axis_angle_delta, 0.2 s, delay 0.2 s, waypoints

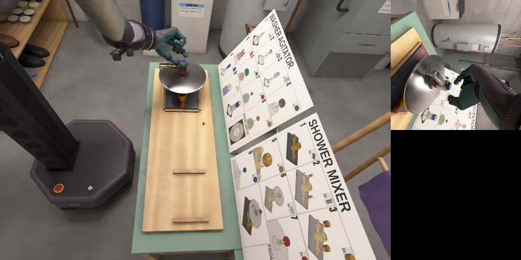R 533 21 166, 76 -16 -63, 20 98 -1, 19, tips 15 23 124, 15 71 125, 7 44 74, -10 40 66, -22 40 59. Base. Camera 506 -571 668, 10 53 -84, 100 -4 9

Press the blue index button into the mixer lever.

position: -0.5 -1.7 -0.3; gripper: 1.9; thumb: 0.0 0.0 0.0; index: 0.0 0.0 0.0; middle: 0.0 0.0 -0.1; ring: 0.0 0.0 0.0; little: 0.0 0.0 0.0
base: 0.0 0.0 0.0
